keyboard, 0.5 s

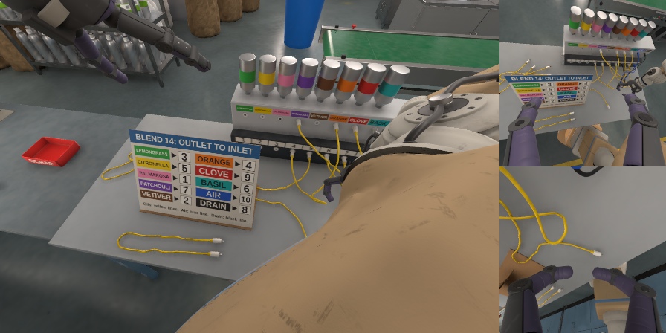R 248 548 275, -29 94 -17, 53 1 -85, 26, tips 0 -22 130, 0 21 130. L -135 147 289, 33 82 48, 94 -25 -22, 126, tips 0 75 146, 0 -74 147. Base. Head -45 52. Camera 701, 0 79 61, 100 0 0

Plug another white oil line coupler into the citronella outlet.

R> a25 f43 s51 k1 q35
